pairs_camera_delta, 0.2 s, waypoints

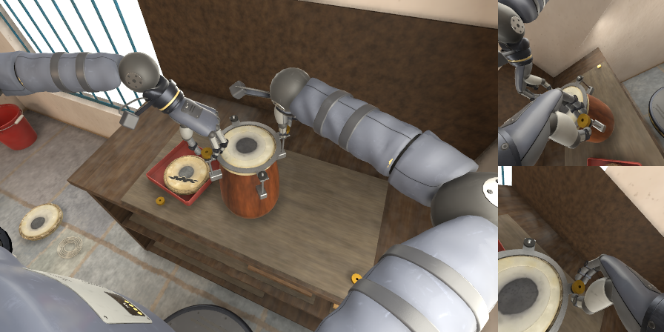R 89 -96 685, 4 61 79, 22 -78 58, 26, tips 14 25 125, 24 66 125, 6 66 125, -10 43 56, -22 42 51. L -102 -35 649, 4 59 80, -97 -15 16, 26, tips 16 -26 124, 24 -67 126, 6 -66 125, -10 -43 56, -22 -42 51. Base. Camera 789, -4 -60 -80

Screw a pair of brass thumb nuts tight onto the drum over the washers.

R: position x=+1 y=+0 z=+0 rotation rx=-0.4 ry=-12.4 rz=-15.7 grip=-1 thumb thumb_x=+0 thumb_y=+0 thumb_z=+0 index index_x=+0 index_y=+0 index_z=+0 middle middle_x=+0 middle_y=+1 middle_z=+0 ring ring_x=+0 ring_y=-1 ring_z=+2 little little_x=+1 little_y=-1 little_z=+1 | L: position x=+0 y=+0 z=+0 rotation rx=-0.9 ry=-12.3 rz=-16.4 grip=-1 thumb thumb_x=-1 thumb_y=-1 thumb_z=+0 index index_x=+0 index_y=+0 index_z=+0 middle middle_x=+0 middle_y=+1 middle_z=+0 ring ring_x=+0 ring_y=+0 ring_z=+0 little little_x=+1 little_y=+1 little_z=+1 | base forward=+0 left=+0 turn_left=+0.0
